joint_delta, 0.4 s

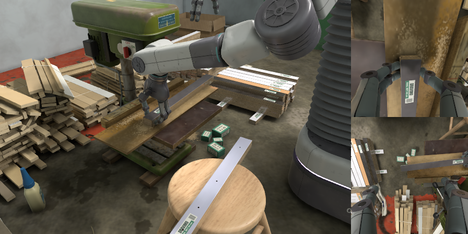R joints 99 1 -82 80 70 -94 -13, 669 109 302, 0 0 -100, 0 100 0, 126, tips 0 -75 146, 12 74 147, -12 74 147. L joints 37 42 -15 69 -135 61 -1, 644 461 26, 22 1 -98, 97 5 22, 35, tips 0 27 145, 12 -25 147, -12 -25 147. Torso joints 25. Camera 71 1021 512, 55 -65 -53, -78 -63 -3

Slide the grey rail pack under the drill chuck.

L538506507425526490438485t500477492i500520493m500519494
